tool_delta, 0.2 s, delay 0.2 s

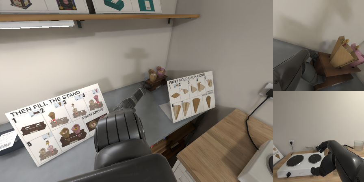R 462 241 -316, 15 58 80, 90 -41 13, 63, tips 15 8 125, 24 85 125, 6 85 125, -10 41 66, -22 39 60. L 115 564 867, 72 41 56, 61 0 -79, 55, tips 15 -12 124, 23 -82 125, 6 -82 125, -10 -42 56, -22 -42 51. Base. Head 75 36. Camera 615, 0 59 80, 100 0 0

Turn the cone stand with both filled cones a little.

R500500500500500500499t500500500i500500500m500500500r500500500l500500500 L502504505498500501485t501482498i500508499m500510499r500500500l501500500 B500500500
